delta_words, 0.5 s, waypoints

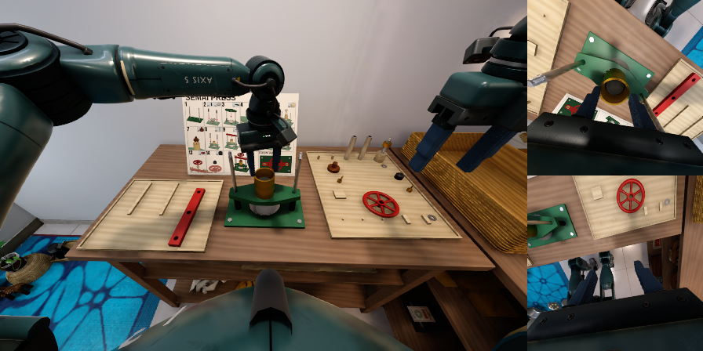R 280 168 216, 1 100 1, 100 -1 -2, 66. L 1 288 347, 1 100 0, -96 1 -28, 51. Base. Head 2 42. Camera 466, 0 67 74, 100 0 0

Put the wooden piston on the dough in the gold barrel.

R right 1 down 67 away 96 tipaway 6 ccw 3 close 6 L left 67 up 56 near 60 tipaway 0 B500500500
